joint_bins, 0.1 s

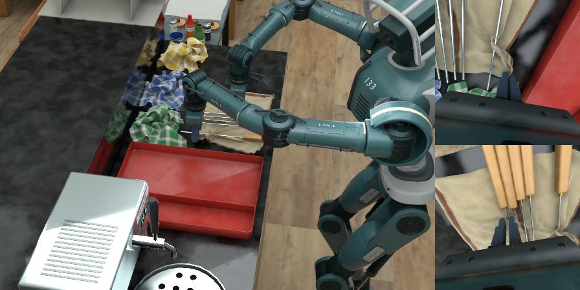R joints 102 23 -107 86 101 -79 60, 501 -85 33, 1 0 -100, -2 100 0, 8. L joints 89 4 -88 41 87 -90 40, 615 67 33, 1 1 -100, -6 100 1, 2. Torso joints 418. Base. Camera 341 1548 1359, 10 -73 -67, -99 -15 1

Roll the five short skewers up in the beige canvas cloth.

126 128 127 128 127 129 129 21 128 128 128 128 128 128 128 7 128 128 128 128
